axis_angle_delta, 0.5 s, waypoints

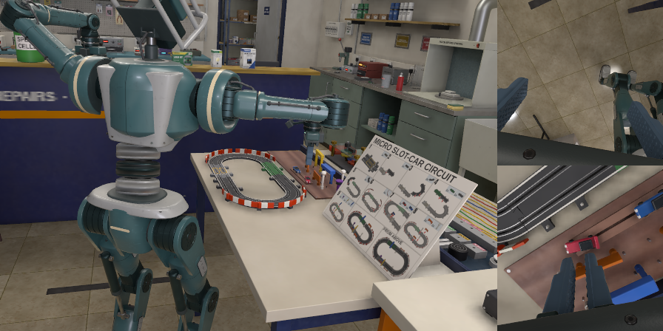R 447 -411 89, 0 0 -100, 96 27 0, 13. L 326 445 320, 0 0 -100, 0 -100 0, 110. Base. Camera -1078 -676 581, 90 29 -33, 33 -94 6

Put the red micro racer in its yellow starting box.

right position: -0.1 -0.1 -2.5; gripper: 5.5
left position: 0.0 0.0 0.0
base: 0.0 0.0 0.0
